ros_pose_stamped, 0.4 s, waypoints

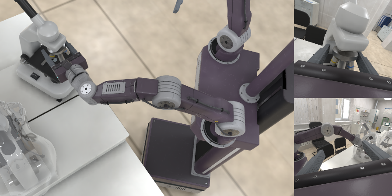R 388 -141 479, 14 98 -11, 95 -10 31, 110. L 731 39 300, 66 -70 -27, -70 -70 11, 75. Camera 474 710 1392, -9 -45 -89, -97 -15 17
right_pose: {position: {x: 0.3875, y: -0.1412, z: 0.4793}, orientation: {x: -0.478, y: -0.570, z: -0.566, w: 0.355}}
right_gripper: {position: 0.1100}
left_pose: {position: {x: 0.7306, y: 0.0390, z: 0.3001}, orientation: {x: 0.749, y: -0.272, z: 0.539, w: 0.272}}
left_gripper: {position: 0.0748}

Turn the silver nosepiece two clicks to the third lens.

right_pose: {position: {x: 0.3899, y: -0.1414, z: 0.4781}, orientation: {x: -0.478, y: -0.570, z: -0.566, w: 0.355}}
left_pose: {position: {x: 0.7453, y: 0.0126, z: 0.2924}, orientation: {x: 0.751, y: -0.268, z: 0.540, w: 0.269}}
left_gripper: {position: 0.0741}
